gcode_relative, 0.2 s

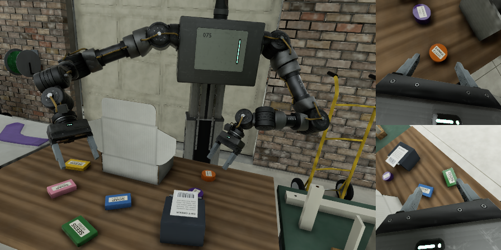R 522 -467 174, 56 46 -69, 63 -77 0, 85. L 320 0 69, 29 -52 -80, -88 -48 -1, 88. Base. Camera 1148 -213 531, -93 9 -35, 7 100 7

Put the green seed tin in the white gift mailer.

T1 G91 G1 X26.7 Y-3.9 Z-39.5 A-1.8 B1.8 C2.7 S85.0
